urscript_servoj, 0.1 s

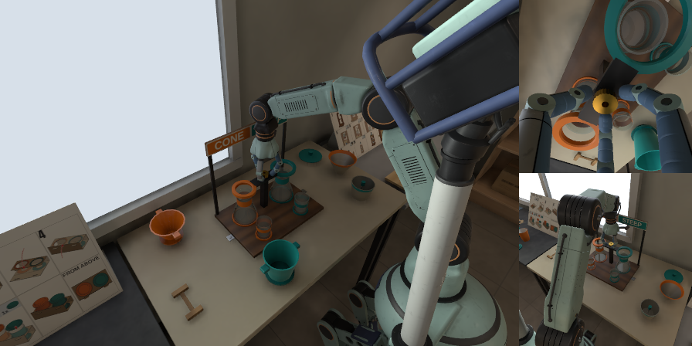R joints -17 20 83 -3 66 -162, 498 149 179, 0 0 -100, -100 -1 0, 38, tips 0 -26 147, 23 14 147, -23 14 147. Torso joints 169. Base. Camera -103 675 841, 59 -49 -64, -64 -77 0
servoj([-0.2953, 0.3566, 1.4477, -0.0585, 1.1555, -2.8338])
rq_move(188)
set_thumb([0.000, -0.026, 0.147])
set_index([0.023, 0.014, 0.147])
set_middle([-0.023, 0.014, 0.147])
set_torso([0.169])
set_base([0.000, 0.000, 0.0000])

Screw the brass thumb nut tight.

servoj([-0.2923, 0.3560, 1.4484, -0.0577, 1.1551, -2.8351])
rq_move(237)
set_thumb([0.000, -0.014, 0.147])
set_index([0.012, 0.007, 0.147])
set_middle([-0.012, 0.007, 0.147])
